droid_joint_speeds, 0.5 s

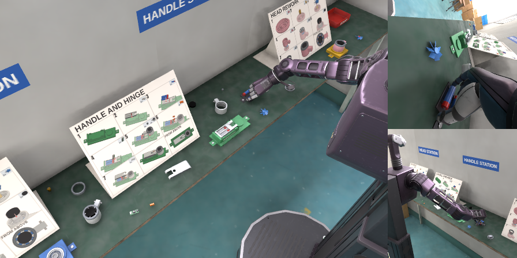R joints 18 47 -29 56 108 -45 -125, 486 -363 16, 48 -13 -87, 26 97 0, 41, tips 13 2 105, 12 76 106, 5 36 62, -8 34 55, -18 33 50. Torso joints 744. Base. Camera 140 624 1025, 36 -52 -78, -83 -56 0

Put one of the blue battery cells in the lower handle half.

[0.00, 0.00, 0.00, 0.00, 0.00, 0.00, 0.00, 0.61, 0.000, 0.011, 0.000, 0.000, -0.014, 0.000, 0.000, 0.000, 0.000, 0.000, 0.000, 0.000, 0.000, 0.000, 0.000, 0.000, 0.000, 0.000, 0.000]
